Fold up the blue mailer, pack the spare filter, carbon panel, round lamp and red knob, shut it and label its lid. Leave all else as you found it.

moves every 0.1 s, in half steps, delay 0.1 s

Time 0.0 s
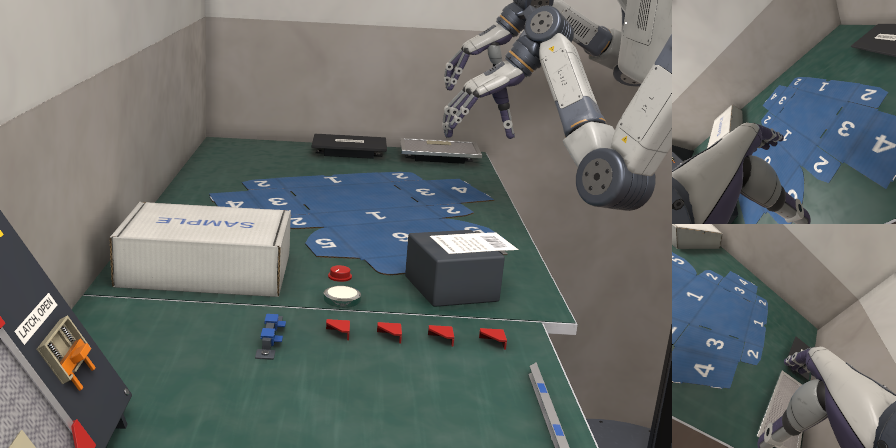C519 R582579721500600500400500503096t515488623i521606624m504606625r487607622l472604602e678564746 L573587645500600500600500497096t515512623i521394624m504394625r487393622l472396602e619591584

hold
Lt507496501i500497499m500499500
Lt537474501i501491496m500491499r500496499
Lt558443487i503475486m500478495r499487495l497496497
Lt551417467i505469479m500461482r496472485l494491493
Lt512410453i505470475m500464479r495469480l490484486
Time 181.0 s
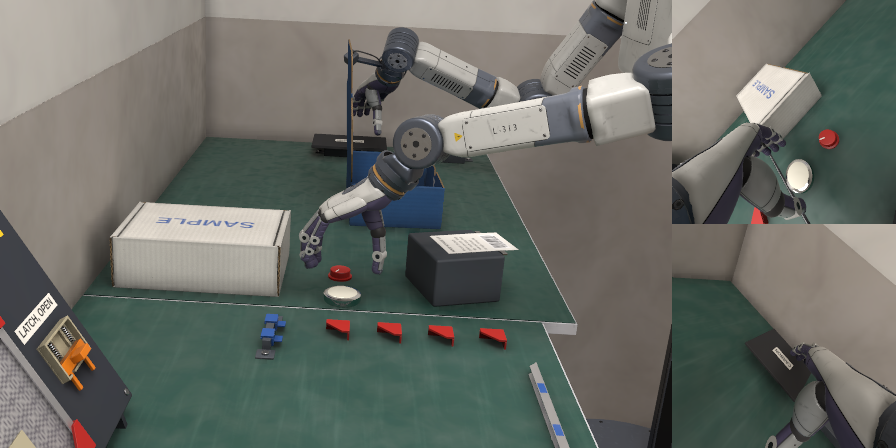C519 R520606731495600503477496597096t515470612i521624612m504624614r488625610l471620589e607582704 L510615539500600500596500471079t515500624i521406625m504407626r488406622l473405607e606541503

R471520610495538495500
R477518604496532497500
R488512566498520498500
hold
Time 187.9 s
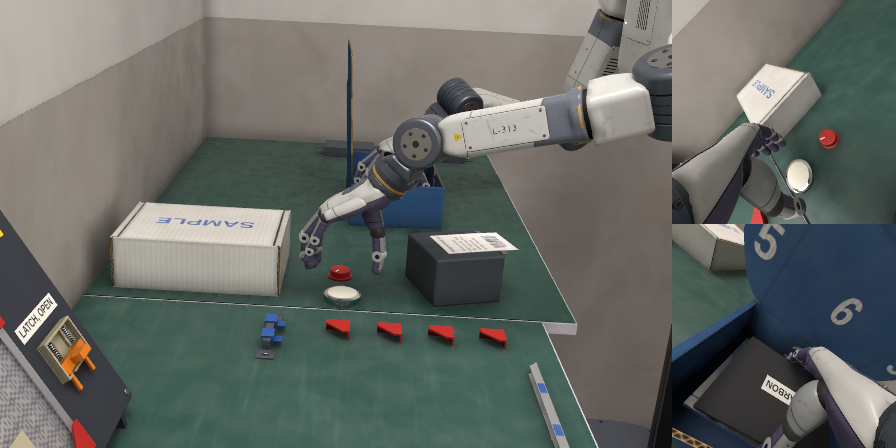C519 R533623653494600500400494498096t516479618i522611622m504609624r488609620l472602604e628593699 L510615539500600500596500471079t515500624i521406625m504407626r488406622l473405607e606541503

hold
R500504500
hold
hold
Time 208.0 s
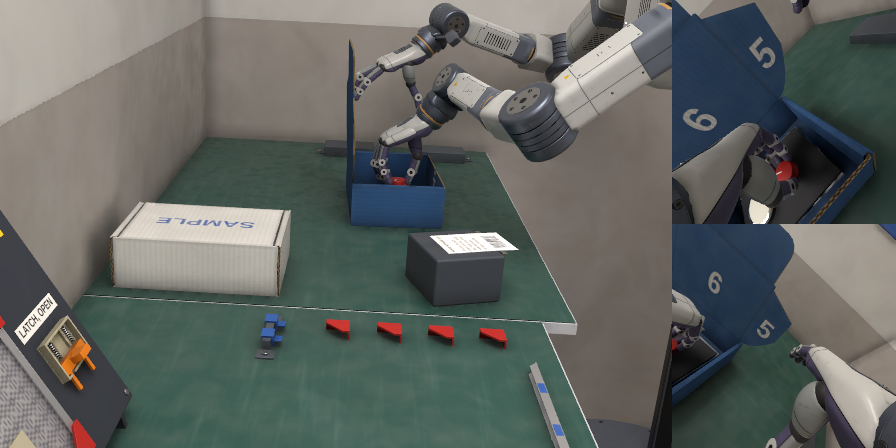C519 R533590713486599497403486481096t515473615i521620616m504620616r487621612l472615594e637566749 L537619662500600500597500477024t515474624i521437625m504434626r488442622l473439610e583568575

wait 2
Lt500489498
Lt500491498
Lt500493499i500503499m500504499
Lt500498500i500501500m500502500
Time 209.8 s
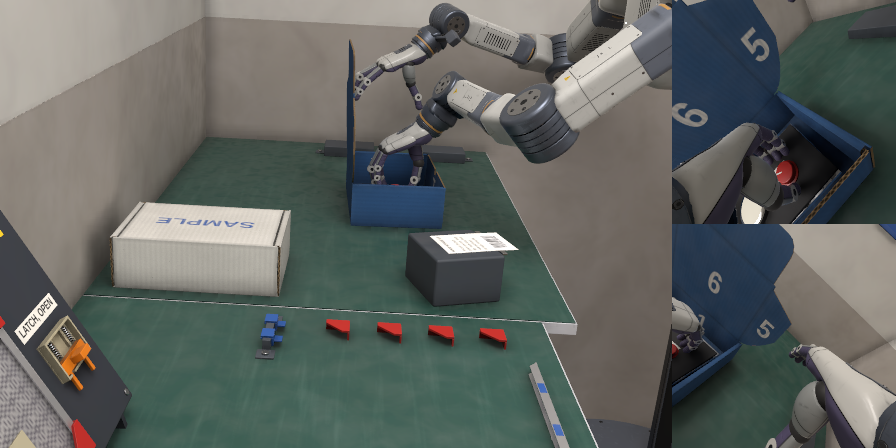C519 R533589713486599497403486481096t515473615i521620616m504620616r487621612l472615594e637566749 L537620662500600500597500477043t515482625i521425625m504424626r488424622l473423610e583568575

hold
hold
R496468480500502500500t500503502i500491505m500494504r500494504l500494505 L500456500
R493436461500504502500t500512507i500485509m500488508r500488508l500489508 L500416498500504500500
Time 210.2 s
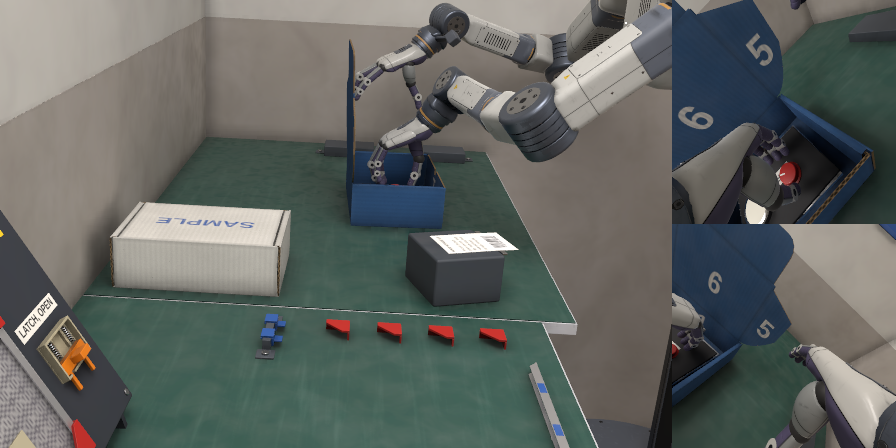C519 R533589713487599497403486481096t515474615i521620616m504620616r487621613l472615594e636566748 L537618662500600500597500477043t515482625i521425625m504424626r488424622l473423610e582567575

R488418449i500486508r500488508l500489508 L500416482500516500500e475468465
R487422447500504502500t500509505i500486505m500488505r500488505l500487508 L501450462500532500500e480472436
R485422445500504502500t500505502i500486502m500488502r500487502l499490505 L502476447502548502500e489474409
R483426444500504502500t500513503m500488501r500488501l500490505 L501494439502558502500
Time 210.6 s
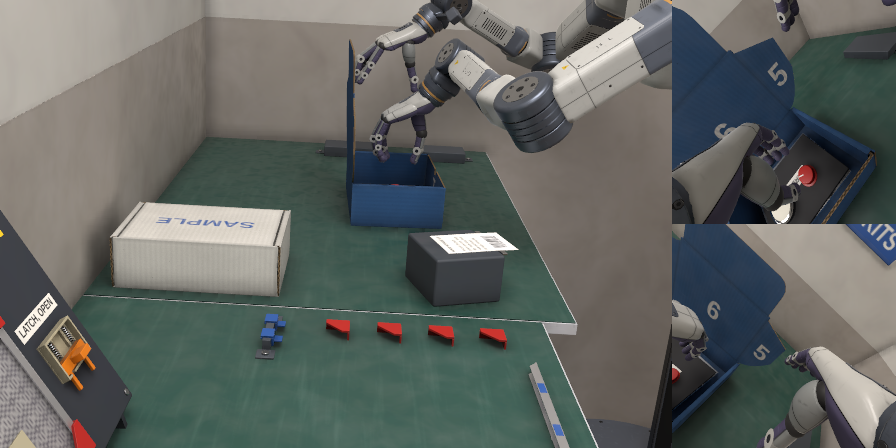C519 R530573703484599498402484484096t515485622i521602625m504606625r487607621l473600605e624565745 L537603657499600500593501462043t515482625i521425625m504424626r488424622l473423610e578561563

R480428440498504502500i500488500m500487500r500487500l500489503 L502500431502562502500
R478434436498506502500i500487500m500488500r500487500l500488502 L502502431502562500500
R475436433499506504500t500504500i500487500m500488500r500488500l500487501 L502502431502564500500
R473442429500506504500t500512500i500488500m500488500r500487500l500488500 L502502433504564500500
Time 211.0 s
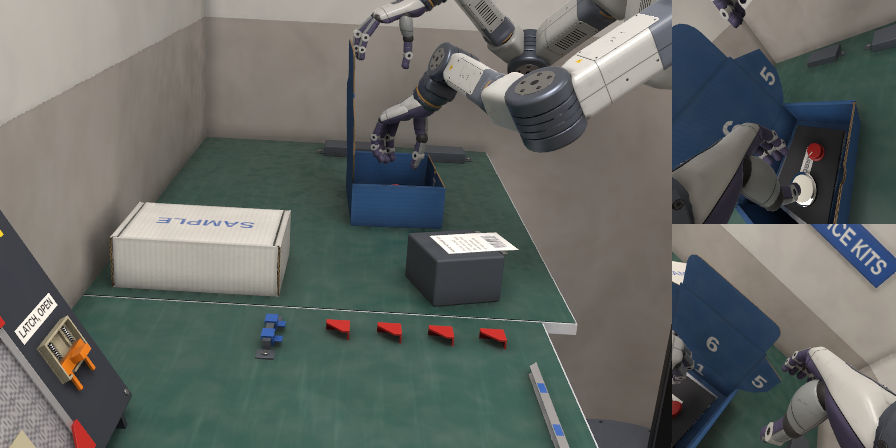C519 R526559690483598498402483488076t515497624i521586625m504590625r487590621l473584609e607563737 L537603644499600502568502426043t515482625i521425625m504424626r488424622l473423610e579554543

R470448425500506504500t500512500i500488500m500488500r500488500l500491500 L502502431504564501500
R470454423500506504500t500512500i500489500m500488500r500488500l500497500 L500502432502562502500
R470462421499506504500t500511500i500495500m500489500r500494500l500497500 L500502434502562502500
R468468417499506504500t500511500i500497500m500495500r500495500 L500508437502560500500
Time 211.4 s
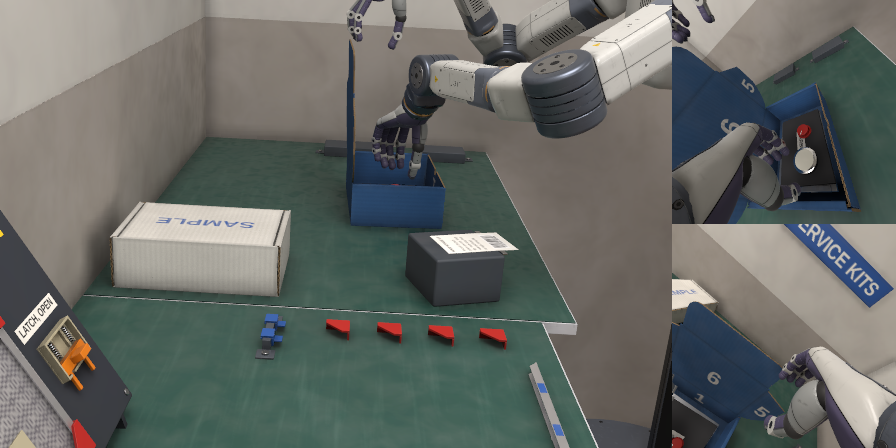C519 R520548674480598499402480492049t515510624i521572625m504575625r487575621l473574610e592559724 L538604630499600504528504404043t515482625i521425625m504424626r488424622l473423610e581547531

R465474416500508504500t500511500m500496500r500496500 L501538458502542500500
R468480419500508504500t500502500i500497500m500499500 L501566478502522500500
R479490448t500506499i500495499m500496499 L501554494500508500500
R494496481t500502500i500499500m499500500 L500522498
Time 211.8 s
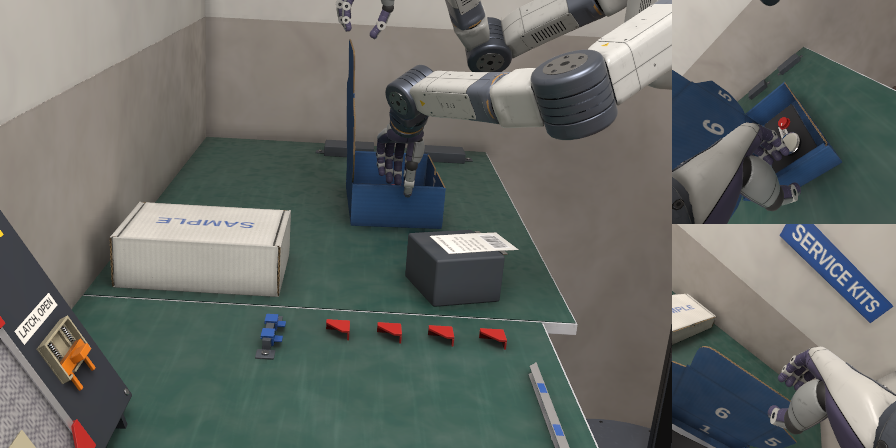C519 R513543658477597500403477497036t515520624i521569625m504570625r487570621l473572609e583555711 L538612622500600506503506400043t515482625i521425625m504424626r488424622l473423610e583550531

Rt500509499i500497500m500498500
Rt500502501i500503501m500501501
Rt500501500
R498514500t500503500i500495500m500495500r500496500l500495500 Lt500494500i500505500m500506500r500506500l500503500
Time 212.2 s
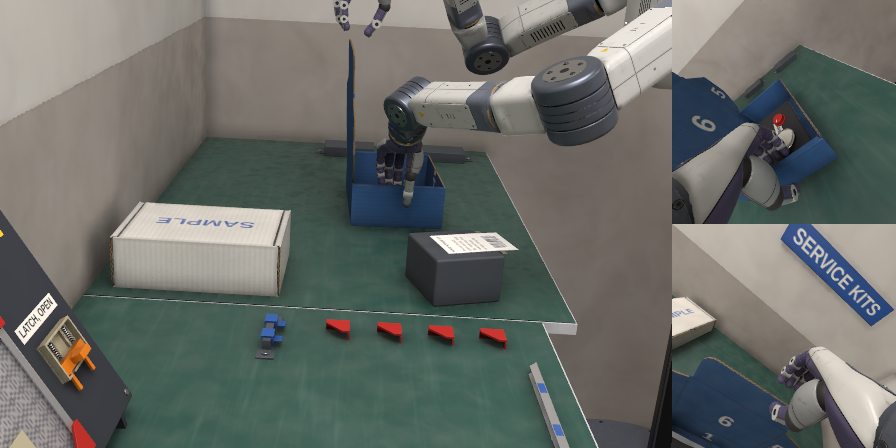C519 R513543657477597500403477497029t515525624i521568625m504569625r487570621l473572609e582555710 L538613622500600505503505400043t515482625i521425625m504424626r488424622l473423610e583551531

R496536502t500505500i500494500
R497552504i500494500m500495500r500495500 Lt500494500i500505500m500506500r500506500l500503500
R498550502t500504500i500494500m500495500r500495500l500495500 Lt500495500i500505500m500506500r500506500l500504500
R500534500t500504500i500494500m500495500l499495500 Lt499495500i500505500m500506500r500506500
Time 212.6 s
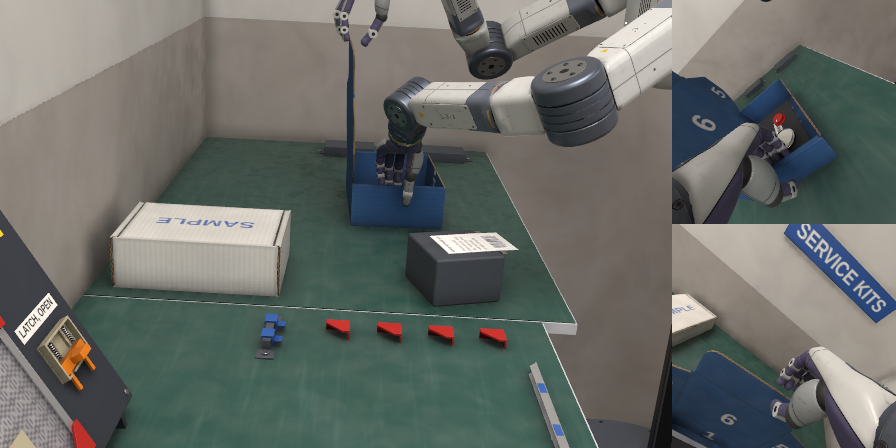C519 R512550658477597500403477497019t515529624i521563626m504564625r487566621l473567609e586560712 L538613622500600505503505400031t516476625i521430625m504430626r488430622l473426610e583551531

Rt500504500i500494500m500495500r500495500l500495500 Lt499495500i500505500m500506500r500506500l500504500
Rt500504500i500494500m500495500r500495500l500494500 Lt500495500i500506500m500506500r500506499l500505500
R500500500t500504500i500494500m500495500r500495500l500494500 Lt500495500i500505500m500506500r500506499
Rt500504500i500493500m500495500r500495500l500494500 Lt500495500i500506500m500506499r500506500l500505500
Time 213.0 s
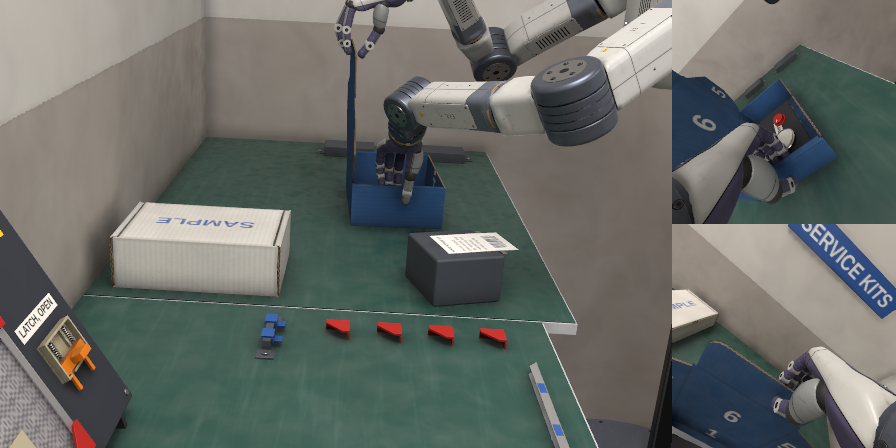C519 R512553657477597500403477497008t515534624i521556626m504558625r487560621l473561610e587561712 L538613622500600505503505400018t515470625i521437626m504438626r488438622l473431610e583551531

Rt500505500m500495500r500495500l500494500 Lt500495500i500506500m500507499r500505500l500505500
R502500500499500508500t500505500m500495500r500495500l500495500 Lt500495500i500506500m500506500r500505500l500506500
R506500501499500522500t500505498i500495498m500499499r500491500l500493500 Lt500495500i500506500m500501500r500501500l500506500
R512502502498500534500t501516494i499490496m500498498l500498499 Lt500499499i500506499l500506500
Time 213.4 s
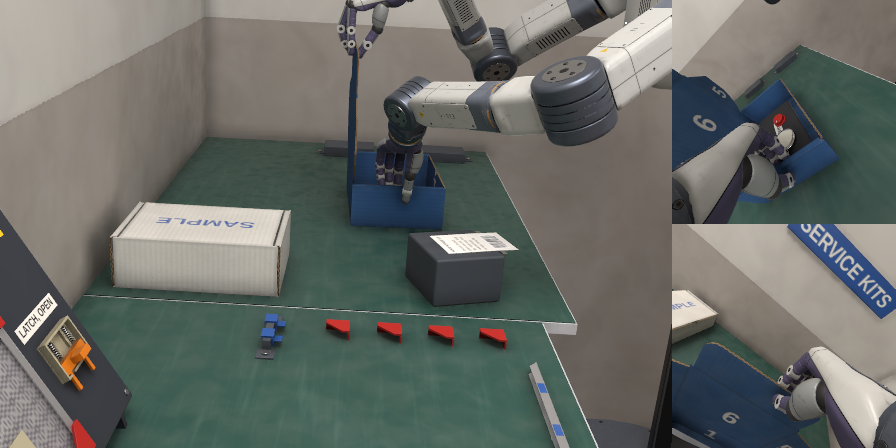C519 R512553657470595499405470497001t515536625i521551626m504552626r487553622l472554610e589563714 L538613622500600505503505400008t515466625i521443626m504443626r487443622l473439610e583550532

R516504502499500540500t503526488i499486494m500496497l501497499 Lt501489496i500506498m501505498r500502499l500510500
R520508501499502540500t503530486i499487494m500495497r501495498l501496499e555536534 Lt502479491i499511495m501509496r500504498
R527508503499502540500i499485494m500495498r501494497l501497499 Lt504470487i499515493m501510495r501505498l500505499
R529510502497502541500l502496498 L500500500m500508496l501504498
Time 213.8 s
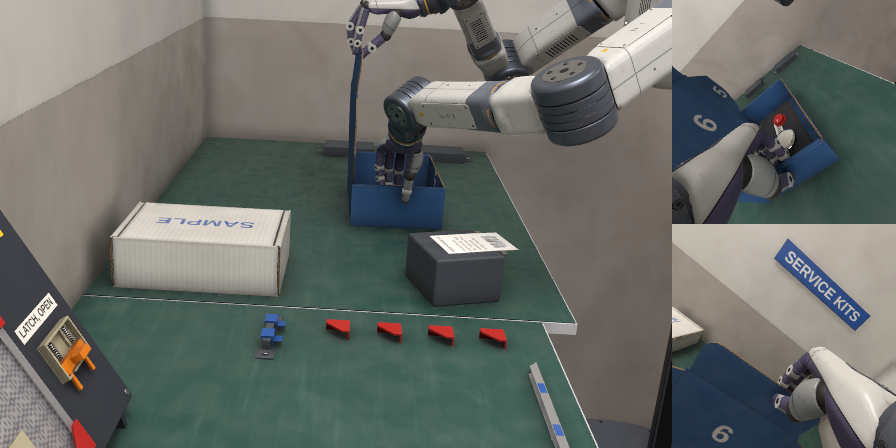C519 R516553657445583499417445497000t516537624i521550625m504551624r487550623l472554611e600570720 L538613622500600505503505400005t515465624i521446625m504445625r487444621l472445610e583550532

R527512503497502543500t502528487l502495498 Li499513494l502505498
R525516503497502543500t503529487i502484493l502496499 Lr500503499l502504499
R525518503497502541500
R525520503497502541500
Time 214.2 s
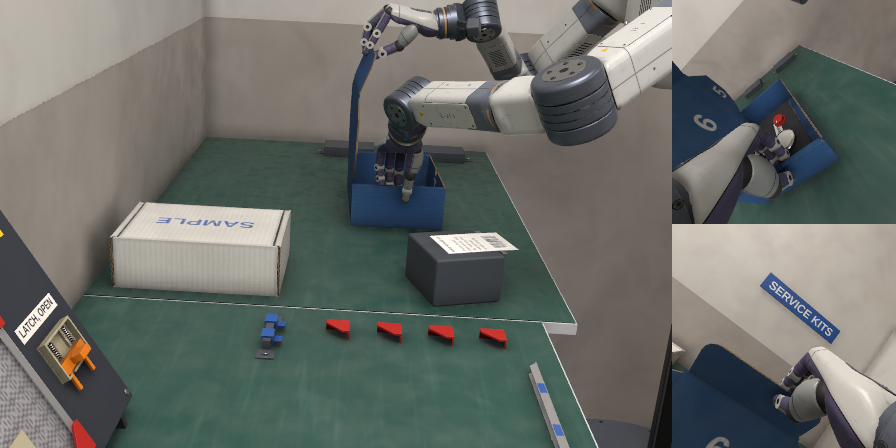C519 R520554658426567498433426498000t515536624i519549625m504550624r486550623l472554610e614578723 L538613622500600505502505400004t515464624i521445625m504445625r488444621l472445610e583550532

R523522503499502542500i500487494m501497498e575534503
R521526503499502542500e572532497
R521528503497502543500e569530489
R519530504497502543500e561528486
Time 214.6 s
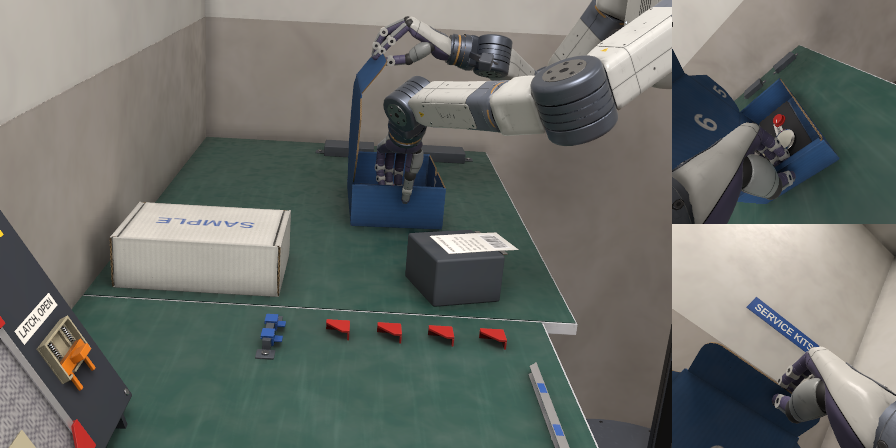C519 R525557658410543498457410498000t516536624i523549625m505550624r486550623l473554610e629584723 L538613622500600505502505400004t515464624i521445625m504445625r487444621l472445610e583550532

R516530502497500541500e543518489
R514532500497500541500r502493497l500496498e521508493
R512534500497502541500
R510528501498500534500
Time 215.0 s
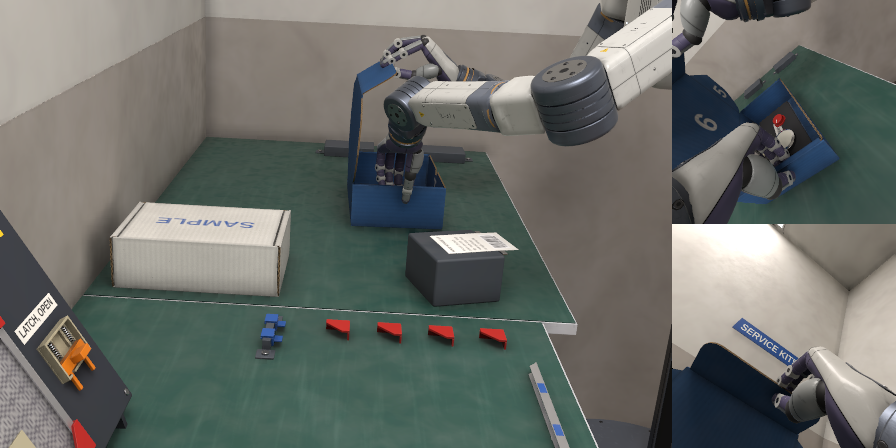C519 R528561658401516497484401499000t516537624i524549625m505550624r487550623l473553610e634586722 L538613622500600505502505400004t515464624i521445625m504445625r487444621l472445610e583550532

R504516500
R500506502497500506500
hold
R498502500
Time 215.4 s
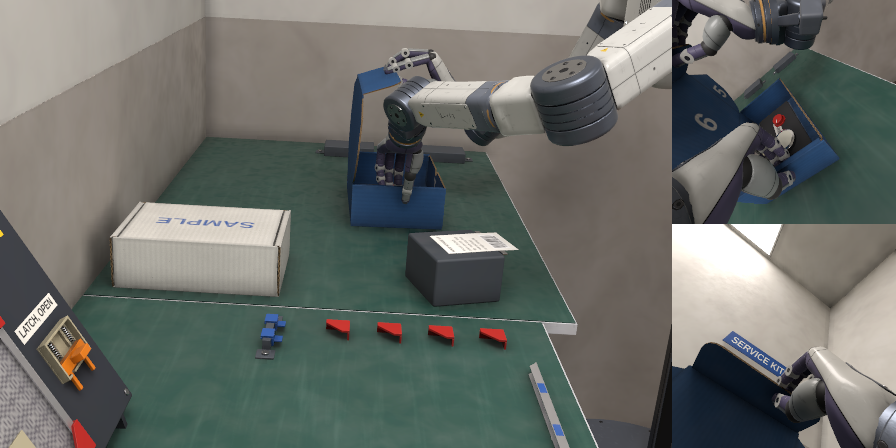C519 R530563658400504497496400499000t516537624i524549625m505550624r487550623l473553609e633586722 L538613622500600505502505400004t515464624i521445625m504445625r487444621l473445610e583550532

R496504500t501522492i496489495m500497499r502494497l501498500
R496512500t500508498i498497499m500499500r501498499l500499500
R496518500500500498500t500499500i501501500m500501500r500501500l500501500
R498524500499500490500t500496500i502503500m500503500r500503500l499505500
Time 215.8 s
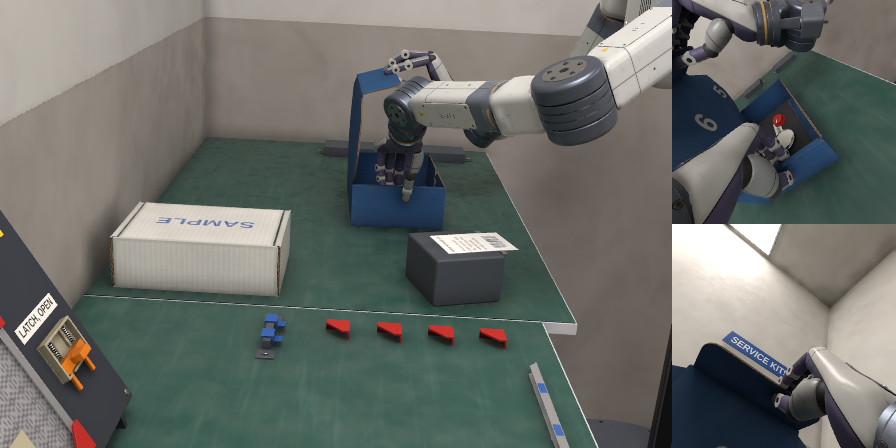C519 R530565658400505497495400499001t516536624i523551626m505552624r487552623l473554610e633586722 L538613622500600505502505400004t515464624i521445625m504445625r487444621l472445610e583550532

R502526502500500482500t500494500i502505500m500505500r500504500l500503500
R506526501499500476500t499484500i502519499m500518500r499520499l500517500
R506526499501500474500t499484500i499525498m500524500r501527497l500520500
R504526500501500474500t499488500i498523497m500522499r500524496
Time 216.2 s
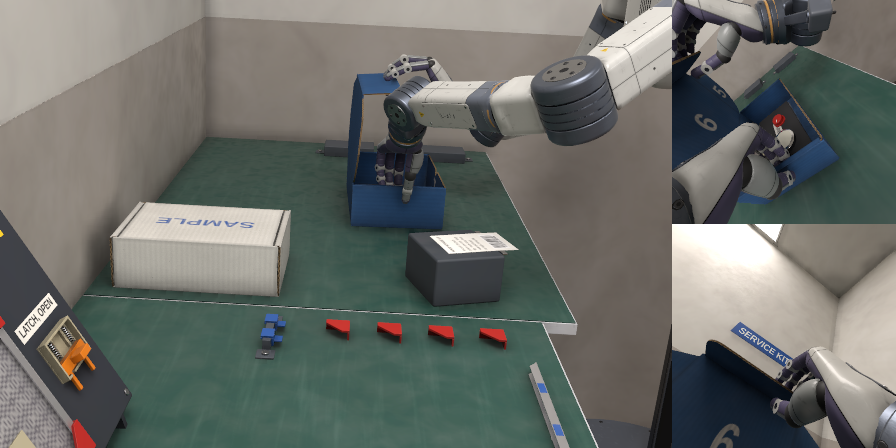C519 R531570658402519497481402499031t516523625i525569625m504569625r486569622l473568610e638587722 L538613622500600505502505400004t515464624i521445625m504445625r487444621l473445610e583550532

R504528500501500476500i497517497m500515499r502515497
R502528500501500476500t500499500i495509498r501501500l500504499
R500528500501500476500i495503499r500495502
R498528500499500474500i499493502m499498500r499496502 Lm501507497l502504498
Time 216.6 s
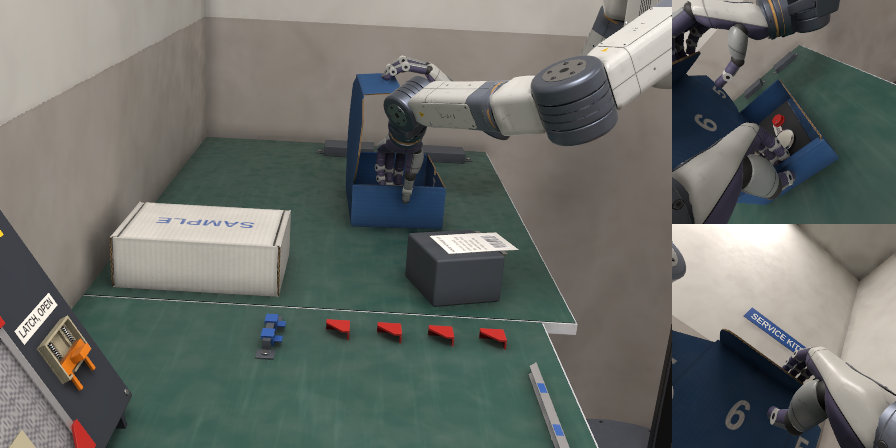C519 R532576658406535497465406498052t515518624i519586623m504585624r488582621l473579609e641588722 L538613622500600505502505400004t515464624i521445625m504445625r487444621l472445610e583550532

R496528500499502474500i501490503r500494501l500499500
R494524501501502474500m499495501r500492500
R494520501501500476500i501491501m500494501r500492500
R496514500500500484500i501491500m500493501l500499500
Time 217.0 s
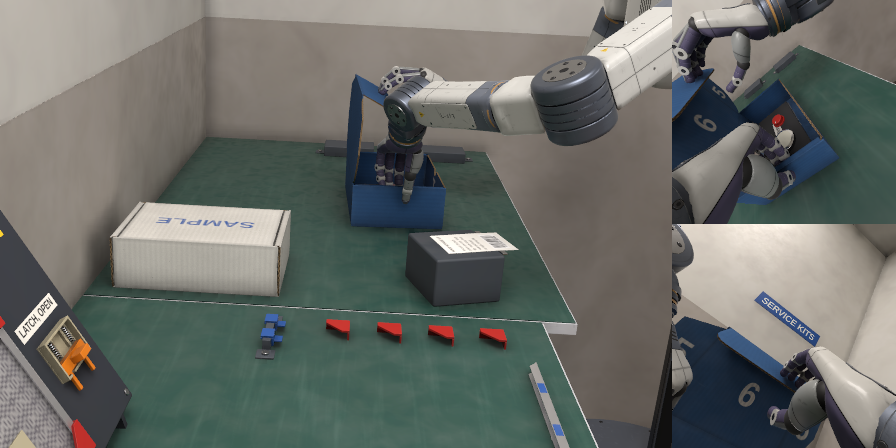C519 R532580658414550498450414499047t515519624i520580626m503582625r487575622l473578609e641588721 L538613622500600505502505400004t515464624i521445625m504445626r487444621l473445609e583550532

Ri501491500m501492501r501500500
Ri501492499m501494500r500503500
Rm501495500
Ri500496499
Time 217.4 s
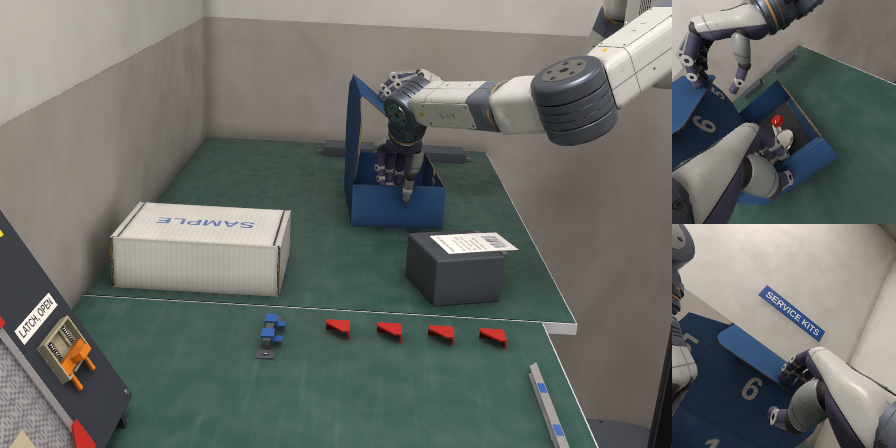C519 R532581658415553498447415499040t515519624i522573625m504575626r487575622l473578609e641588721 L538613622500600505502505400004t516464624i521445625m504445626r487445621l473445609e583550532

R502486502i499498500 Lt501485495i499507497m500504498r500501499l501501499
R510452501i499499500 Lt499500500i500501500m500501500r500499500l500499500
R506422501i499500500e471488514 Lt500502500i500498500m500498500r500498500l500498500
R488408500i500501500m499499499e447486511 Lt500504500i500496500m500496500r500496500l500497500
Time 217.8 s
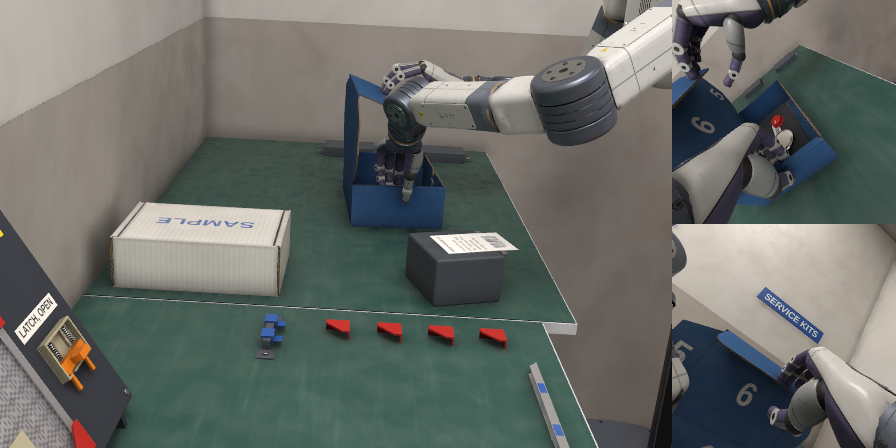C519 R533573658415553498447415499038t515519624i521571625m505573626r487576622l473578609e639587722 L538613622500600505503505400007t515466625i521443626m504444626r487443621l473444609e583550532

R478424499i500502500m499502500 L500494500t500509500i500490500m500493499r500491500l500486500
R484460500i500503500 L500480500t500518499i500482499m500481499r500486500l500480500
Ri500503500 L500458500t500514500i500484500m500484500l500484500
L500434500t500508500i500491500r500489500l500490500e490466487
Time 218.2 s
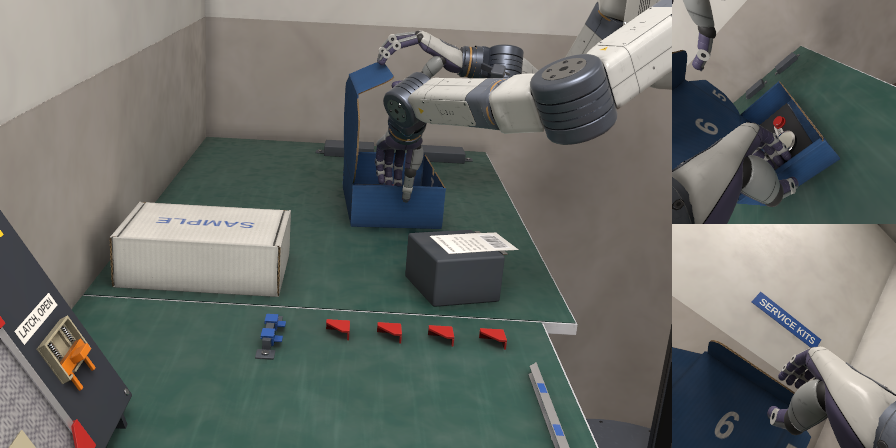C519 R530563658415553498447415499041t515519624i521574625m504575625r487576622l473578609e632585723 L538609622500600505503505400038t515480624i521428625m504428625r487431621l473426610e583549531

L500436500
L500466500
hold
hold
